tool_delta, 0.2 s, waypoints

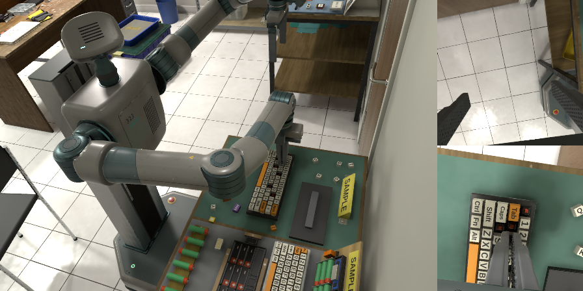R 109 928 832, 1 100 0, 94 -1 -35, 5. L 141 703 1206, 0 100 0, -38 0 -93, 128. Base. Camera 972, -9 70 71, 99 13 0

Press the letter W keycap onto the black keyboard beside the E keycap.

R500500505501500500502 L502499501500500500500 B500500500
